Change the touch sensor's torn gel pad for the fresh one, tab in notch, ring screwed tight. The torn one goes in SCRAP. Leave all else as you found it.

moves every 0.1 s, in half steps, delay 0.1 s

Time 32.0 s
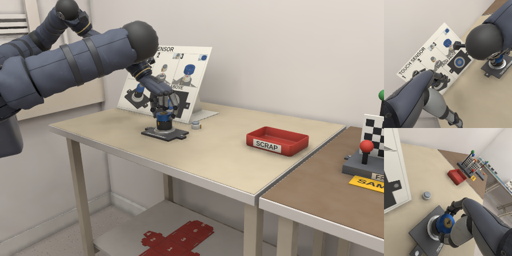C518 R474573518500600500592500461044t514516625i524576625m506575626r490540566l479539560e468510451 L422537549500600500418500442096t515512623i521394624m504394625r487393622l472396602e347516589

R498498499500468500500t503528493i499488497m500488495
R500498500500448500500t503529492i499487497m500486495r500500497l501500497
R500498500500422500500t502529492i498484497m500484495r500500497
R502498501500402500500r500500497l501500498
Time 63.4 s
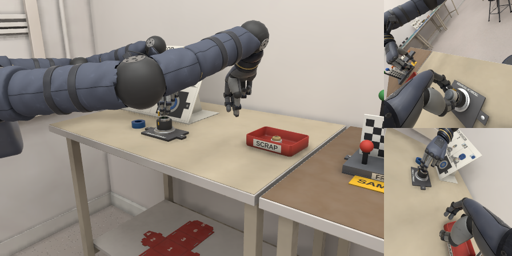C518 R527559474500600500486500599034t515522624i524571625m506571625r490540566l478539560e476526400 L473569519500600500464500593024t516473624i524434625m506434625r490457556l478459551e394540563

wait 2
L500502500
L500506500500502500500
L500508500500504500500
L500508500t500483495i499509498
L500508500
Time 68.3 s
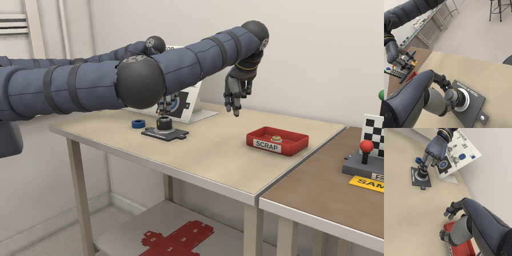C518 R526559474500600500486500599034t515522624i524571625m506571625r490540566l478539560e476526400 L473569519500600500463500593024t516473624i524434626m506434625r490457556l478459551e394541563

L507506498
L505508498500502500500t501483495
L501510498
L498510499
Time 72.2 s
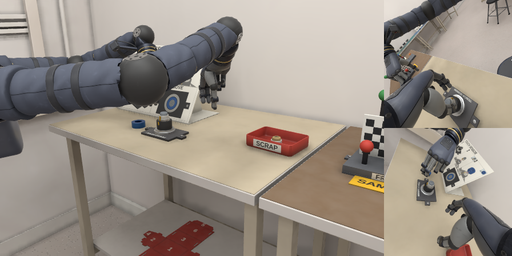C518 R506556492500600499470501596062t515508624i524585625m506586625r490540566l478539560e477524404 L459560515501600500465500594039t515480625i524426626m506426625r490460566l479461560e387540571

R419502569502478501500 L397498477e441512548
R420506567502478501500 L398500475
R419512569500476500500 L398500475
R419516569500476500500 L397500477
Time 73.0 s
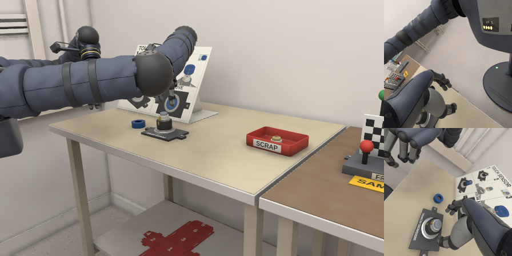C518 R471562522500600499440500580062t515508624i524585625m506586625r490540566l478539560e477526428 L415559505501600500465501594039t515480625i524426626m506426625r490460566l479461560e364544585

R426536563500478500500e489516567 L441500486
R432536559502480501500e487518566 L457500490
R438536555502482501500e485516561 L471500493
R448532546500488500500 L486500497
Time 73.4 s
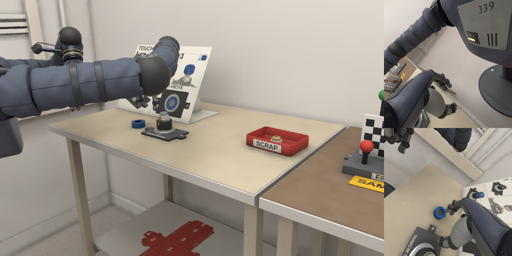C518 R454571537500600500427500569062t515508624i524585625m506586625r490540566l478539560e474529443 L405559503501600500465501594039t515480625i524426626m506426625r490460566l479461560e359543587

R458526537500494500500 L496500499
R468520526
R478514517
hold
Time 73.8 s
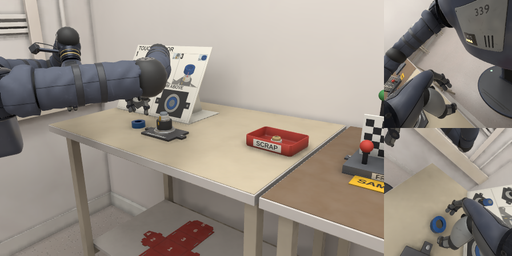C518 R448575542500600499426500568062t515508624i524585625m506586625r490540566l478539560e472532450 L405559503500600499465501594039t515480625i524426626m506426625r490460566l479461560e359543587

R497502501
hold
hold
hold
R500516500
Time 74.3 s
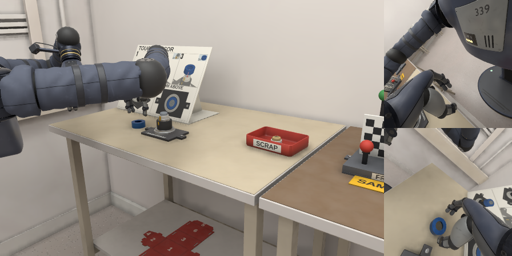C518 R448575542500600500426500568062t515508624i524585625m506586625r490540566l478539560e472532450 L405559503500600499465501594039t515480625i524426626m506426625r490460566l479461560e359543587

R500532500t500504500i500496500m500496500
R500540500t500505500i500498500m500498500
R500538500t501513500i499495500m500495500r500501498l501500498
R501532498t500503500i500498500m500499500r500501500l501500500
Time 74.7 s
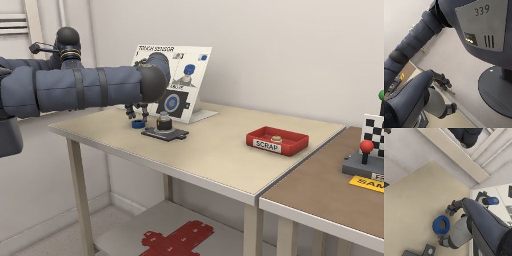C518 R448583542500600500426500568053t515514624i524582625m506582625r490540566l479539559e472536450 L405559503500600499465501594039t515480625i524426626m506426625r490460566l479461560e359543587

R500524500t500508500i500494500m500495500r500500499l500500499
Rt499495500i500501500m500500501r500500501l500500501e500500500
R498504499i500501500
Rt500494500i500502500m500502500r500500501
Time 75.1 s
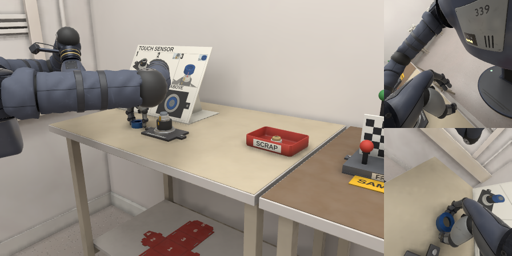C518 R448586542500600500426500568051t515514624i524581626m506581626r490540566l479539559e472537449 L405559503500600499465501594039t515480625i524426626m506426625r490460566l479461560e359543587

Rt500504500i500495500m500495500
Ri500490500m500492500
Ri500495500m500495500
Rt501500500i500500499m500494500
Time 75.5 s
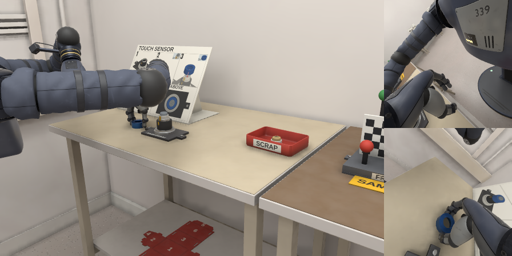C518 R448586542500600500426500568045t515515625i524576626m506575626r490540566l479539559e472537449 L405559503500600500465501594039t515480625i524426626m506426625r490460566l479461560e359543587

Rt501511499i499495499m500496499r500500499l500500499
Rt502522496i499489498m500491497r500500497l500500497
Rt502531492i499485497m499487495l501500497
Rt502529492r500500497
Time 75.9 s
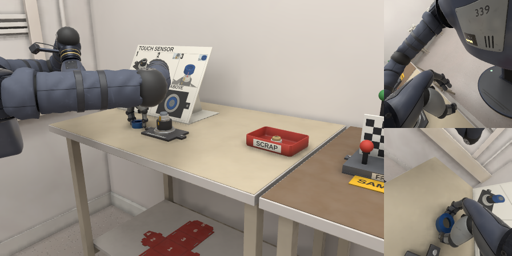C518 R448586542500600500426500568042t515518624i524575625m506574625r490540564l479539557e472537449 L405559503500600500465501594039t515480625i524426626m506426625r490460566l479461560e359543587

Rt502530492i498484497m500486496r500500497l501501498
Rr500500497l501500498
Rt502529493r500500497l500500498
R500496500t501521495i499488498m500490497r500500497l500500498
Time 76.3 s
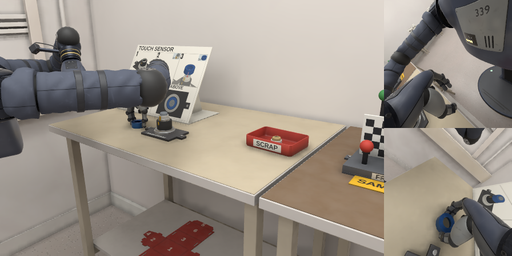C518 R448586542500600500426500568041t515518624i524575625m507574625r490540560l479539554e472537449 L405559503500600499465501594039t515480625i524426626m506426625r490460566l479461560e359543587

R500480500t501518496i499489498m499491497l500500498
R500458500500496500500t501517497i499490499m499492498r500501498l500501498
R504438495500482500500
R511426489500466500500t501518496i499490498r499501498l500501499
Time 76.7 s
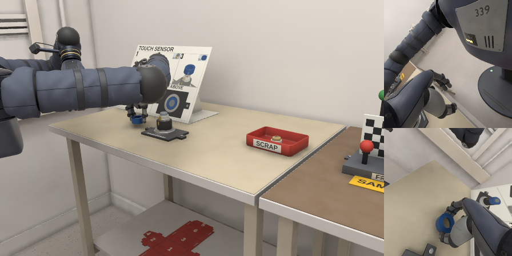C518 R449576541500600500420500560042t515517624i524575626m506574625r490541557l479540552e472534450 L405559503500600500465501594039t515480625i524426626m506426625r490460566l479461560e359543587

R532436472500458500500t501520496m500491498r499501499l500501499e496472511 Le500498500
R553452452500454500500t501522495i498488497m500490497e499478502
R566470440500452500500t502526494i498486497m500488496r500502499e501488496
R567484438500454500500t502528493m500487496e501494496
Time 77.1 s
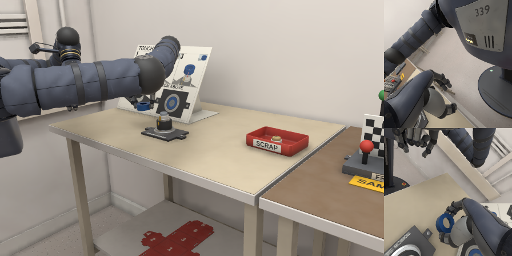C518 R458567532500600500406500534042t514517624i524574625m506574625r490542556l478541551e471530451 L405559503500600500465501594039t515480625i524426626m506426625r490460566l479461560e359543587

R558492445497460501500i499485497e499496502
R548496454497468501500e499494502
R540498464498476499500
R533500470498482499500t502524495i498487498m500489497
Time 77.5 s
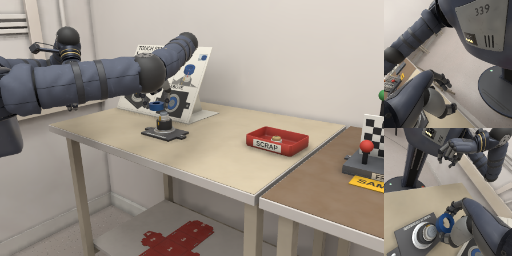C518 R469566522499600500400499509041t514518624i525574625m506574625r490543556l478541551e471529451 L405559503500600499465501594039t515480625i524426626m506426625r490460566l479461560e359543587

R525500475t502519496i498490498m500492497l500501500
R518500481t502518497m500492498
R511500489
Ri499490498
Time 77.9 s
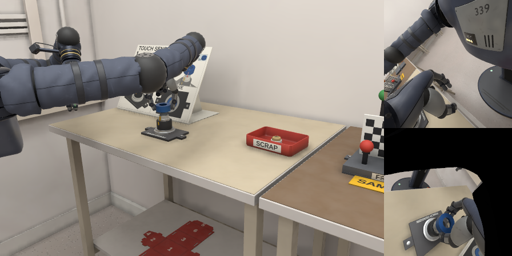C518 R474566518499600500400499505042t514517624i524574625m506574625r490543556l478542551e472529449 L405559503500600500465501594039t515480625i524426626m506426625r490460566l479461560e359543587

R500500500
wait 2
R500500500
R497504501
R496508505501498498500
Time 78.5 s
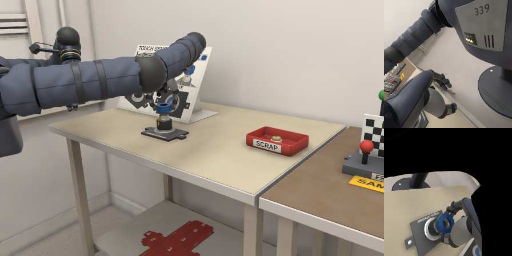C518 R474566518499600500400499505042t514517624i524574625m506574625r490543556l478542551e472529449 L405559503500600500465501594039t515480625i524426626m506426625r490460566l479461560e359543587

R497510503
R497510501500500500500
R501510498
R501510498
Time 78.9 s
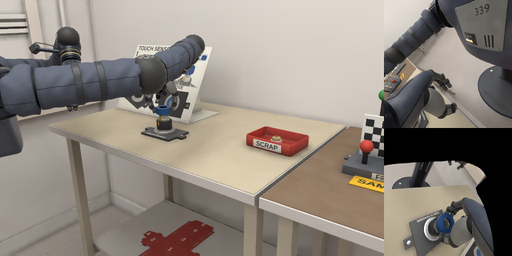C518 R473568519500600500400500505042t514517624i524574625m506574625r490543556l478542551e472530450 L405559503500600500465501594039t515480625i524426626m506426625r490460566l479461560e359543587

R500510500
R499510502
R500510500t503519496
R500510500
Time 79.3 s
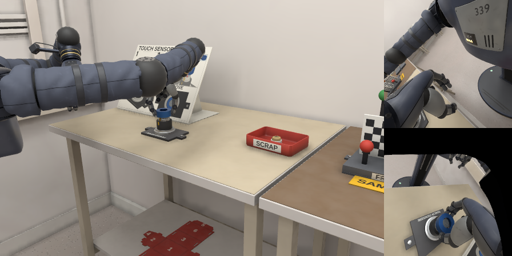C518 R473571519500600500400500505042t515517624i524574625m506574625r490543556l478542551e472531449 L405559503500600499465501594039t515480625i524426626m506426625r490460566l479461560e359543587

R498510499
R498510499t502522496i498489498m500491498
R500508500t502525495i498487498m500489497
R500506500t502528493i498485497m499488496
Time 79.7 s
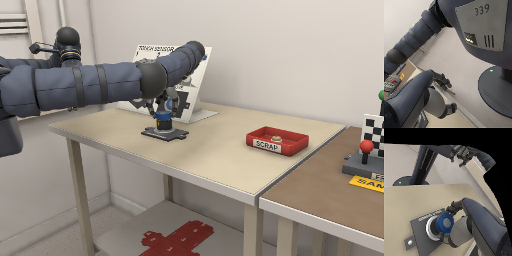C518 R473573519500600500400500505042t516517624i524574625m507573626r490543556l478542551e472533449 L405559503500600500465501594039t515480625i524426626m506426625r490460566l479461560e359543587

Rt501521496i499489498m500492498
Rt501522495i499488497m500491497
Rt502525494i499487497m500490497
Rt502527493i498486497m500489496
Rt502529492m500488496
R501500498500504500500t502530492i498485497
R501500498500512500500
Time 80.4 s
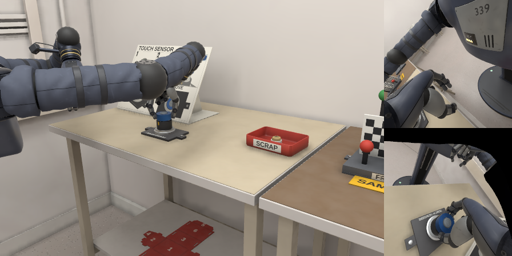C518 R473573519500600500400500506041t515517624i524574625m507573625r490543556l478542551e472533449 L405559503500600499465501594039t515480625i524426626m506426625r490460566l479461560e359543587

R501500498500528500500t502528493i498486497m499489497e512500468
R503500499500546500500t502521496i499489498m499492498
R503500499500570500500t502523495i499488498m500491497
R501500498500590500500t503526494i499487497m500489497e525500404
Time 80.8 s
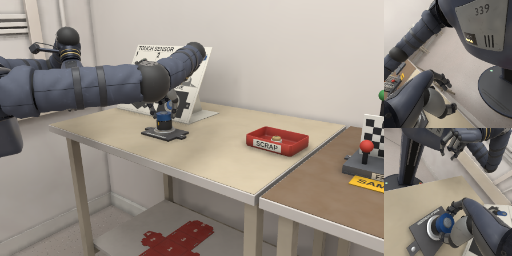C518 R474573519500600499408500539042t514517624i524574625m506574625r490543556l478542551e476534439 L405559503500600499465501594039t515480625i524426626m506426625r490460566l479461560e359543587

R501500498500600500500t503528493i498485497m500488496
R500500500501600498500e509482405
R500500500503596499500
R500500500502590501500e499458442
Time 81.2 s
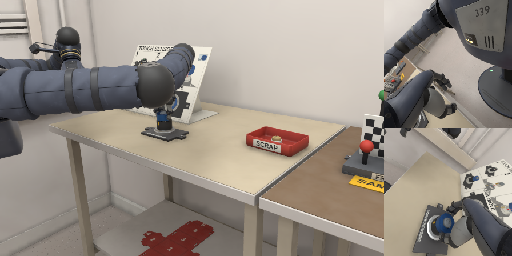C518 R474573519500600499458501591041t514517624i524574625m506573625r490543556l478542551e478530420 L405559503500600499465501594039t515480625i524426626m506426625r490460566l479461560e359543587

R498500499500584500500
R498500499500580500500
R497500501500578500500e493452497
R497500501501578498500t505527494i498486497e490446513
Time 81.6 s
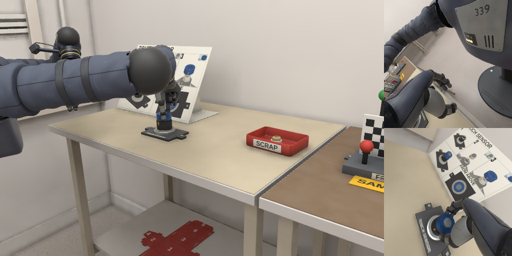C518 R474573518499600500518500598041t513517624i524574625m506574625r490543556l478542551e477520415 L405559503500600500465501594039t515480625i524426626m506426625r490460566l479461560e359543587

R497500501499578497500
R497500501498582499500
R497502501498590499500e490470563
R497502501498598499500
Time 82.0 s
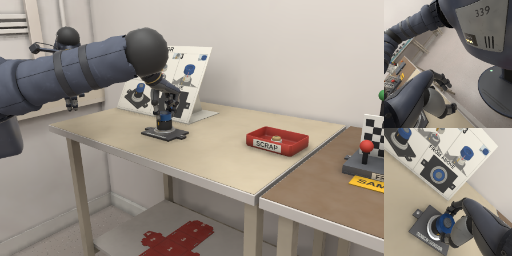C518 R474573518499600500573501569041t513517624i524574625m506574625r490543556l478542551e475512423 L405559503500600500465500594039t515480625i524426626m506426625r490460566l479461560e359543587

R499500504498602499500
R499500504498602499500e477486596
R499502504498602499500t506527494m500489497
R499500504496594499500
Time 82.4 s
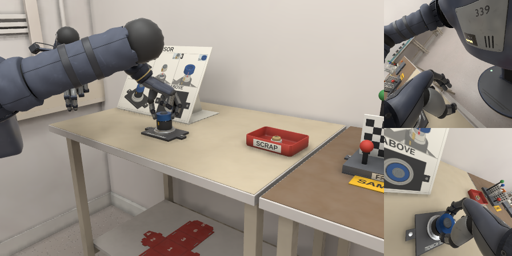C518 R474573518499600501600501499042t513517624i524574625m506573625r490543556l478542551e471510441 L405559503500600500465500594039t515480625i524426626m506426625r490460566l479461560e359543587

R499500504496574499500e475502570
R499502504498554499500t504517497i499492498m500493498e477492549
R499500504500534500500t500503500i500498500m500499500
Rt500499500i500501500m500501500
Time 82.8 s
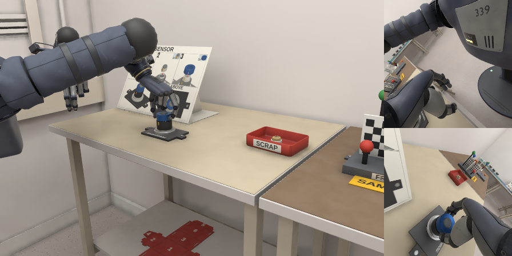C518 R474573518500600501591500458043t513517624i524575625m506575625r490543556l478542551e467509452 L405559503500600500465500594039t515480625i524426626m506426625r490460566l479461560e359543587

R500500504497498501500t500497500i500502500m500502500
R499500504497484501500t501496500i500503500m500503500
R499500502500466500500t501496500i500503500m500503500
R500500500500444500500
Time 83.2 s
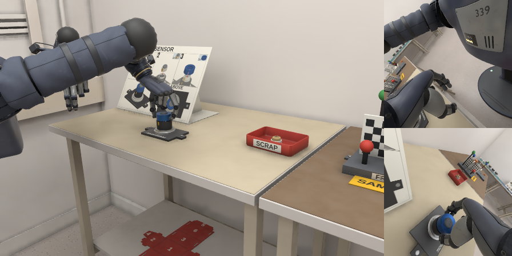C518 R474573519500600500595500469051t513513624i524578625m506578626r490543556l478542551e468509450 L405559503500600499465501594039t515480625i524426626m506426625r490460566l479461560e359543587

R501498498500420500500e521488435
R501498498502406501500
R499498497502400501500t501501500r500500503l500500503e525504409
R500500500500396500500t501502500r500499504l500499504
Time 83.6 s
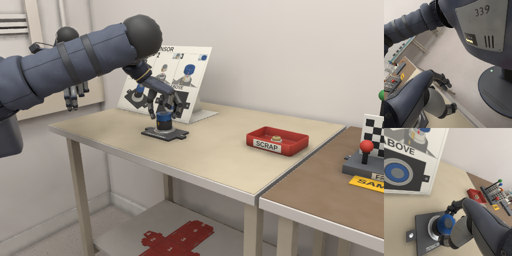C518 R473573519500600499590501544052t514512624i524579625m506579626r490543558l478542553e473508434 L405559503500600499465501594039t515480625i524426626m506426625r490460566l479461560e359543587

R500500500500396500500t501502500r500498507l501497506
R501500498502402501500t501502500r500499503l501498503e511520423
R501500498502410501500r500500502l500500502e504510446
R502498501502418501500r500500502l500500502
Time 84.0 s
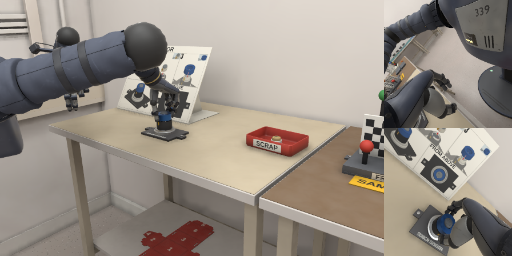C518 R473573518500600499546501589050t514514624i524579625m506579626r490542562l478540557e476512418 L405559503500600499465501594039t515480625i524426626m506426625r490460566l479461560e359543587

R502498501501422503500
R502500501501424503500r500500502
R502500501502424501500r500499501l501500501e511564504 L500500500
R502500501500416500500r500499501e511586521
